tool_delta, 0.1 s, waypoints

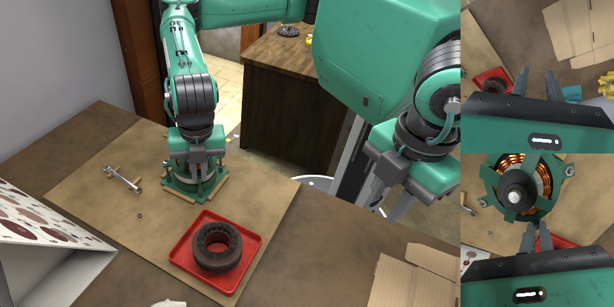R -58 529 483, 0 100 1, 99 0 13, 9. L 240 384 294, 1 100 0, 46 0 -89, 30. Base. Camera 1446, 1 69 72, 100 -2 0

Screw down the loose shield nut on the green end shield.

R498500500500500556491 L500500500500499500500 B500500500
